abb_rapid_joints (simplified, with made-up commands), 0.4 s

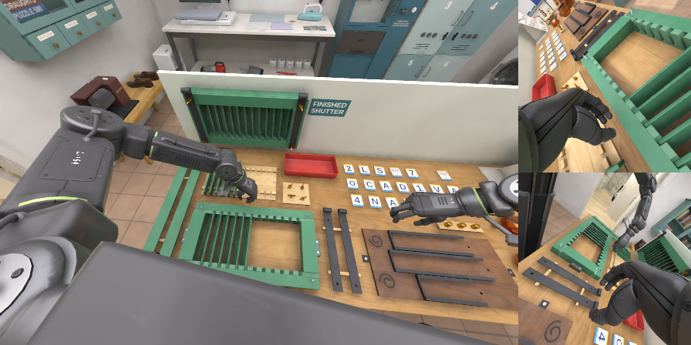R joints 102 89 -117 111 122 -64 -78, 369 -338 232, 0 0 -100, 4 100 0, 40, tips 13 13 104, 20 66 105, 5 66 105, -8 34 56, -18 33 50. L joints 83 43 -121 108 78 -38 -15, 404 136 84, -5 28 -96, -14 95 28, 14, tips 12 -26 105, 20 -52 106, 6 -52 106, -8 -34 55, -18 -32 50. Torso joints 829. Base. Camera 124 15 689, 56 13 -82, 22 -98 0
T_ROB_R: MoveAbsJ [101.8,88.9,-116.7,111.1,122.1,-63.8,-78.4], v10, fine, tool0;
T_ROB_R: g_MoveTo 40.4;
T_ROB_R: Set_thumb [12.7,12.7,104.1];
T_ROB_R: Set_index [19.6,66.0,105.0];
T_ROB_R: Set_middle [5.3,65.6,105.3];
T_ROB_R: Set_ring [-8.3,33.7,55.7];
T_ROB_R: Set_little [-17.5,32.6,49.9];
T_ROB_L: MoveAbsJ [82.5,43.5,-120.9,107.9,78.2,-38.0,-14.6], v10, fine, tool0;
T_ROB_L: g_MoveTo 13.7;
T_ROB_L: Set_thumb [12.2,-26.1,104.9];
T_ROB_L: Set_index [20.1,-52.3,105.6];
T_ROB_L: Set_middle [5.8,-52.4,105.6];
T_ROB_L: Set_ring [-8.3,-33.8,55.3];
T_ROB_L: Set_little [-18.0,-32.4,49.7];
Set_torso [829.2];
Set_base [0.0,0.0,0.0];

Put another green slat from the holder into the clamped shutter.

T_ROB_R: g_MoveTo 40.5;
T_ROB_R: Set_thumb [12.8,12.6,104.1];
T_ROB_R: Set_middle [5.3,65.8,105.8];
T_ROB_R: Set_ring [-8.3,33.8,56.0];
T_ROB_R: Set_little [-17.3,32.6,49.8];
T_ROB_L: MoveAbsJ [72.6,47.7,-105.4,83.4,115.4,-40.2,-65.3], v300, fine, tool0;
T_ROB_L: g_MoveTo 14.0;
T_ROB_L: Set_thumb [12.2,-25.4,105.0];
T_ROB_L: Set_ring [-8.3,-33.8,55.9];
T_ROB_L: Set_little [-17.3,-32.4,49.8];
Set_base [-0.1,0.0,0.0];
